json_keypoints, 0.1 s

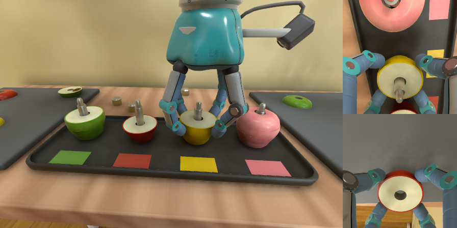R 380 -425 60, -1 0 -100, 64 -77 -1, 50, tips 0 -31 123, 32 0 124, 0 32 124, -31 0 123. L 346 -47 43, 0 -1 -100, -81 -58 1, 51, tips 0 32 123, 32 0 123, 0 -32 123, -33 0 123. Base. Head -2 30. Camera 167 -3 154, 86 -3 -50, -3 -100 0
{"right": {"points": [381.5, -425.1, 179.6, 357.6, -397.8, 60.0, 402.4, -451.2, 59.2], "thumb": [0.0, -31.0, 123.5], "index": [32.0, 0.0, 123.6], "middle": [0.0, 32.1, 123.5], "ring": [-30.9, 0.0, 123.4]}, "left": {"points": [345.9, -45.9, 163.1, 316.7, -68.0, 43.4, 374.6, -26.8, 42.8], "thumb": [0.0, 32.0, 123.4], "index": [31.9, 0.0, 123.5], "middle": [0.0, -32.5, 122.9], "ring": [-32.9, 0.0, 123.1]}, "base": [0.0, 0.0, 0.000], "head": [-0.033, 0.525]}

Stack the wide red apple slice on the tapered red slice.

{"right": {"points": [378.6, -376.8, 187.9, 358.9, -355.2, 68.2, 394.8, -397.2, 67.5], "thumb": [0.0, -28.2, 122.7], "index": [27.5, 0.0, 122.6], "middle": [0.0, 27.6, 122.6], "ring": [-26.5, 0.0, 122.5]}, "left": {"points": [345.7, -45.4, 167.3, 313.8, -69.5, 47.7, 377.1, -24.4, 47.0], "thumb": [0.0, 36.5, 123.4], "index": [35.4, 0.0, 123.5], "middle": [0.0, -36.0, 122.9], "ring": [-37.4, 0.0, 123.1]}, "head": [-0.030, 0.524]}
